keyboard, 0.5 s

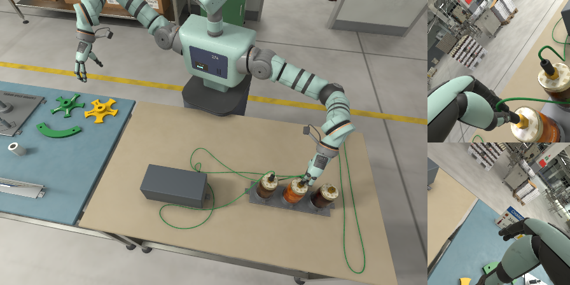R -478 599 721, 0 100 0, -43 0 -90, 81, tips 13 -10 103, 18 89 104, 3 90 105. L 327 707 314, -1 100 -1, 41 1 91, 0, tips 12 -32 104, 17 -45 106, 2 -46 106. Base. Camera 916, 1 84 54, 100 -1 0

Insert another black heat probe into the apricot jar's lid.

L> d1 f9 s1 x1
